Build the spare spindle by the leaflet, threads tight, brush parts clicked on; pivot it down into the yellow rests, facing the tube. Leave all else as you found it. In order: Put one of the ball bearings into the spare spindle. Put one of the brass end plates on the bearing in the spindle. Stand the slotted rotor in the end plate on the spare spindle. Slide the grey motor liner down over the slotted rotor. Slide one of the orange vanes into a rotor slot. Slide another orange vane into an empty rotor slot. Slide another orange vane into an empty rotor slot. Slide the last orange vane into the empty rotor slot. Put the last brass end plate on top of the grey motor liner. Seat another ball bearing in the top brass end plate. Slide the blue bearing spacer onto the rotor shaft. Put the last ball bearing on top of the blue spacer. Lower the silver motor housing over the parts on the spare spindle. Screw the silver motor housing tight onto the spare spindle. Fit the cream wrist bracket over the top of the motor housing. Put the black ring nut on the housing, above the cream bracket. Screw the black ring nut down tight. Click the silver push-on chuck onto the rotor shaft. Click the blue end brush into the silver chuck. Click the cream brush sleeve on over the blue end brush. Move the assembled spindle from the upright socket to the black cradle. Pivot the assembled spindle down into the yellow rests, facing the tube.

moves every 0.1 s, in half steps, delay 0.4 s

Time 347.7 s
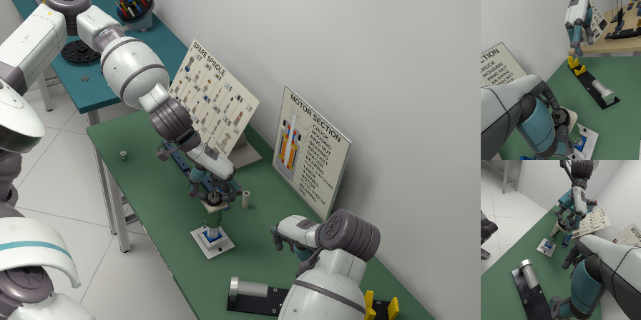C545 R543732402500600500450500587041t522515646i522600648m509554593e513725293 L498740453501599486401502511022t527471634i525413635m509445580e395657547

hold
L501502498500508500500
L503502500500520500500
L503500500501522498500t498480493i503518493m500499499
hold
L500502500498504499500
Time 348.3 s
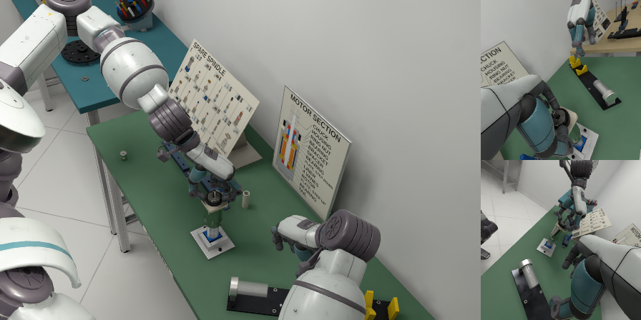C545 R543732402500600500450500587041t522515646i522600648m509554593e513725293 L498740453501599486401502510022t526471634i525413635m509445580e395657547

L500502500
hold
L502502501500510500500
L502502501500522500500e501482496
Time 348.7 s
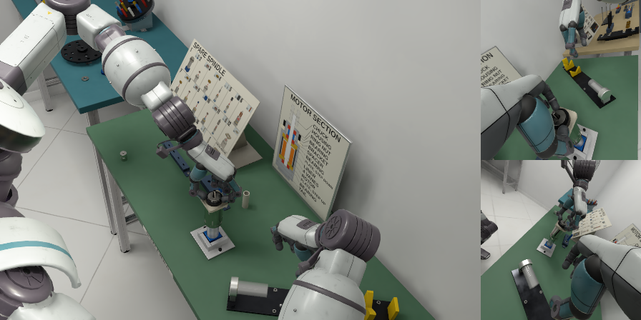C545 R543732402500600500450500587041t522515646i522600648m509554593e513725293 L498740453500599486402502520022t527472634i525413635m509444579e395656547

L502502501500522500500
hold
hold
L500502500500504500500
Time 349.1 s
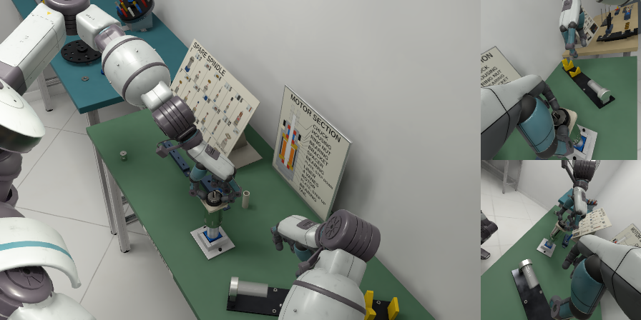C545 R543732402500600500450500587041t522515646i522600648m509554593e513725293 L498740453499599486403503523022t527472634i525413635m509444579e394656547

L500502500500510500500
L500502500501514498500
L500502500501512498500t496480491
hold
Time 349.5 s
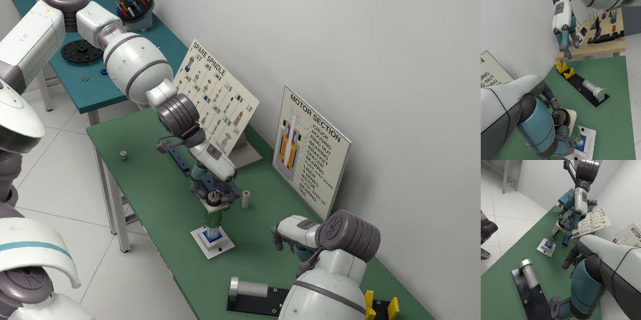C545 R543732402500600500450500587041t522515646i522600648m509554593e513725293 L498740453498599486405503531022t528471634i525413635m509444579e394654546

hold
L500502500499510502500
L501502498500516500500
L501502498500512500500
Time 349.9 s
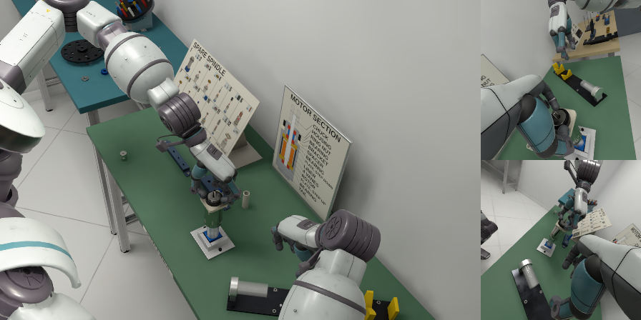C545 R543732402500600500450500587041t522515646i522600648m509554593e513725293 L498740453498599486407503537022t528471634i525413635m509444579e394654546

hold
hold
L502502501502510501500
L502502501502516501500e508498496
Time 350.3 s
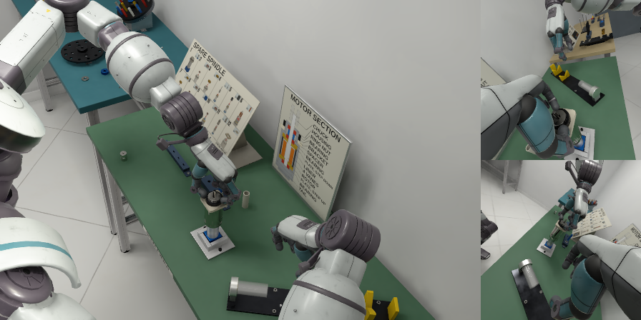C545 R543732402500600500450500587041t522515646i522600648m509554593e513725293 L498740453497599486409503541022t528471634i525413635m509444579e394654546

L500502500500514500500t494480491
hold
hold
hold
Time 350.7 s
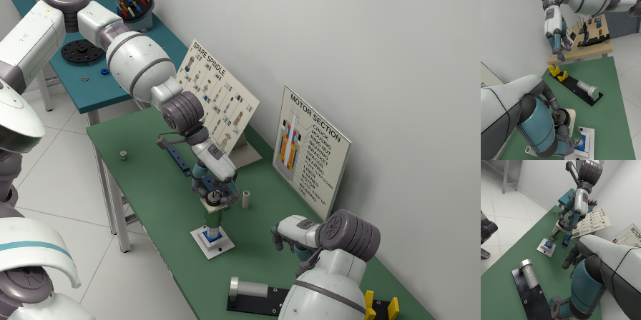C545 R543732402500600500450500587041t522515646i522600648m509554593e513725293 L498740453496599486411503545022t528471634i525413635m509444579e395654546

L501504498500510500500
L503504500500516500500
L502504501500514500500
hold
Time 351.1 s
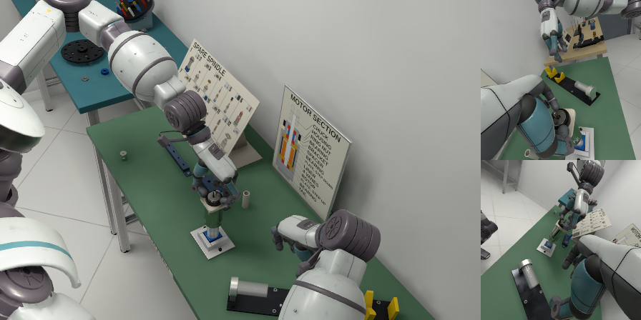C545 R543732402500600500450500587041t522515646i522600648m509554593e513725293 L498740453496599486412503547022t528471634i525413635m509444579e395654546

hold
L501504498503510500500
L501502498501516498500e506508499
L501502498500514500500
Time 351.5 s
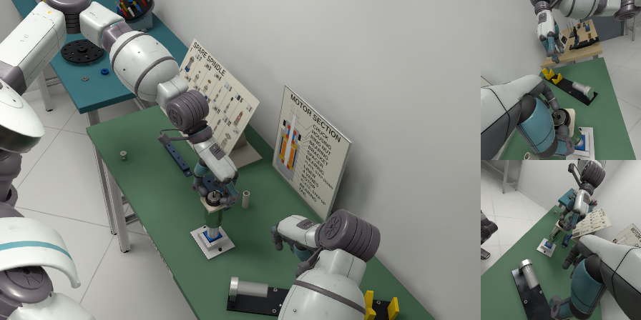C545 R543732402500600500450500587041t522515646i522600648m509554593e513725293 L498740453495599486415503552022t528472634i525413635m509444579e395655546

hold
L500504500500506500500
hold
Lt493480491
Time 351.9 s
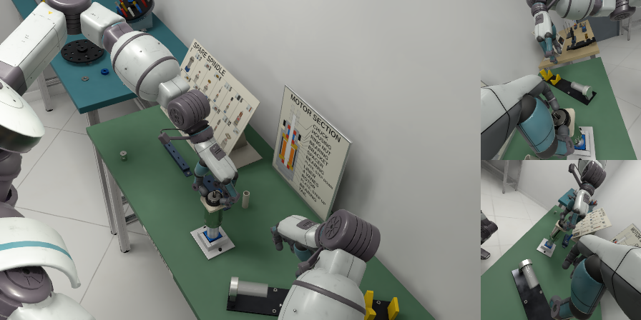C545 R543732402500600500450500587041t522515646i522600648m509554593e513725293 L498740453495599487417503556023t528472634i525413635m509444579e395656546

hold
L500504500502510501500
L500504500502516501500
L502504501502514501500
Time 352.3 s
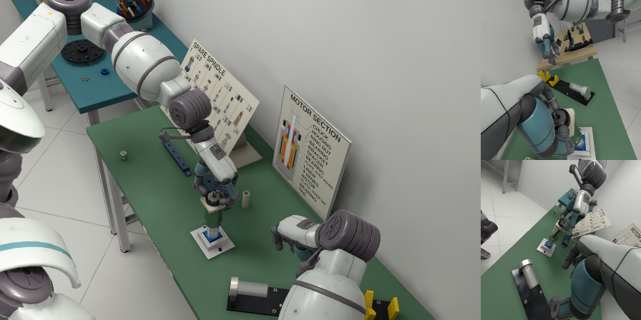C545 R543732402500600500450500587041t522515646i522600648m509554593e513725293 L498740453495599486418503558023t528472634i525413635m509444579e395656546

hold
hold
L502500501500500500500
hold
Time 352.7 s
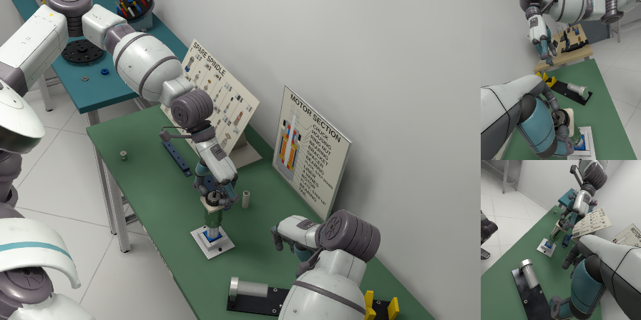C545 R543732402500600500450500587041t522515646i522600648m509554593e513725293 L498739453493599487422503562023t527472634i525413635m509444579e396658546

hold
hold
L500500500500500500500t493480491i504519493
hold
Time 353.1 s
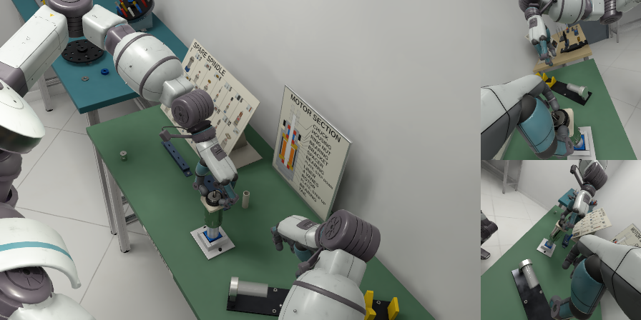C545 R543732402500600500450500587041t522515646i522600648m509554593e513725293 L498739453494599487421503561023t527472634i525413635m509444579e396658546

hold
hold
Lt497481492i503518493
L503502503500506500500t497490496i501509497
L505502504502510501500t500501500i499500500
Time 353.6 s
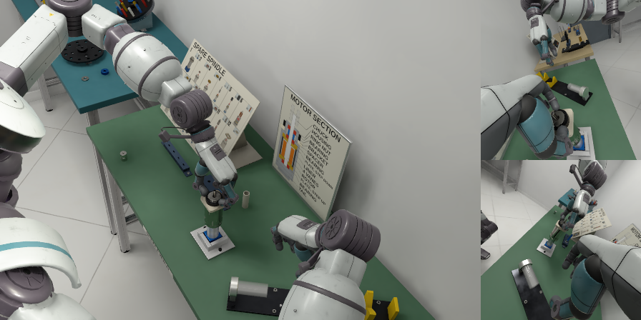C545 R543732402500600500450500587041t522515646i522600648m509554593e513725293 L497739453494599487420503560023t526472634i526413635m509444579e396658546

Li500499500
L503504503t499501500i500499500
L502504501500502500500t499501500i500498500
Lt500502500i500498500
Lt499505501i499495501m500500501
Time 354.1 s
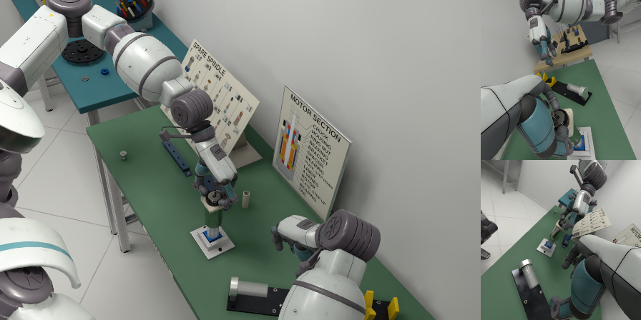C545 R543732402500600500450500587041t522515646i522600648m509554593e513725293 L498739453494599487422503562023t526472634i526412636m509444579e396658546

Lt498505500m500501507
Lt498503500i499497500
Lt499500499i499500499m500500507
Lm500500507
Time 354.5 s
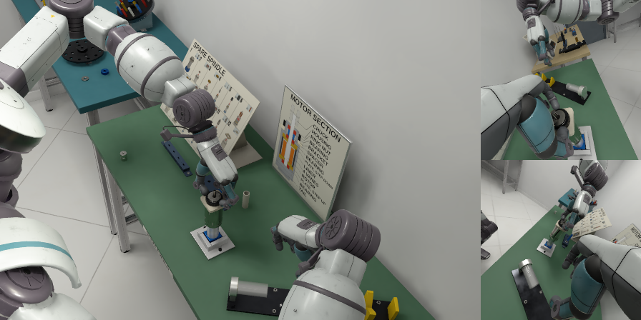C545 R543732402500600500450500587041t522515646i522600648m509554593e513725293 L498740453493599488423503564026t526474634i526410636m509444579e396659546

Lt500499500m500500506
L500498500t500499500m500501505
hold
hold
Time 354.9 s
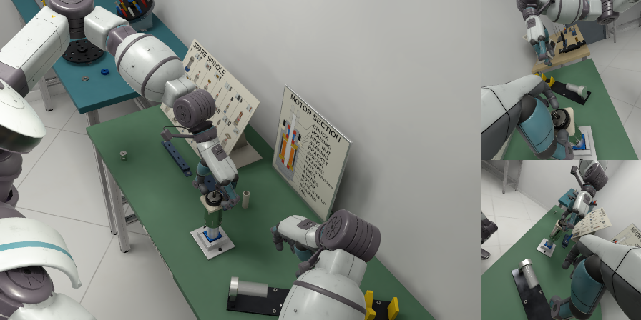C545 R543732402500600500450500587041t522515646i522600648m509554593e513725293 L498740453493599488423503564032t524478634i525406636m509445586e396659546

L500498500
L500488500
L500472500
L500454500e490478500
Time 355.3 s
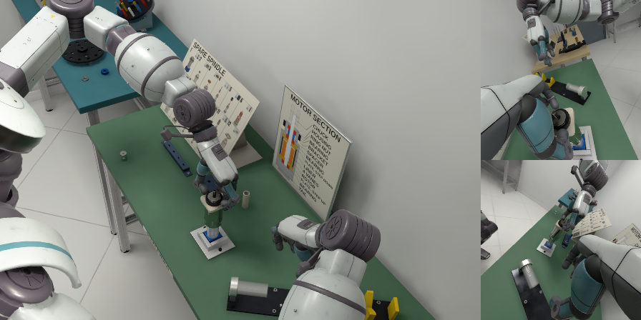C545 R543732402500600500450500587041t522515646i522600648m509554593e513725293 L498740453493599488423503564030t524477634i524407635m509446592e396659546

L500440500e488470498
L500442500e488472498
L500454500
L500472500
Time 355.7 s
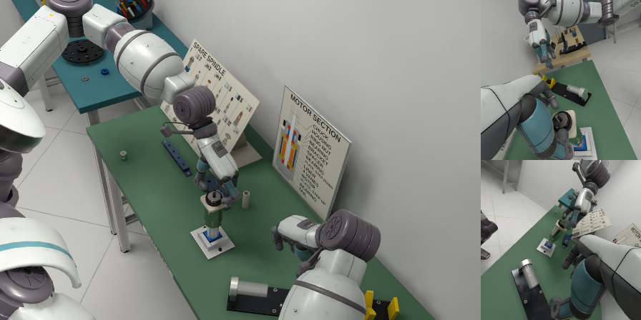C545 R543732402500600500450500587041t522515646i522600648m509554593e513725293 L498736453493599488423503564030t524477634i524407635m509446592e396658546

hold
hold
L500500500
Lt500501502i500499503m500500502
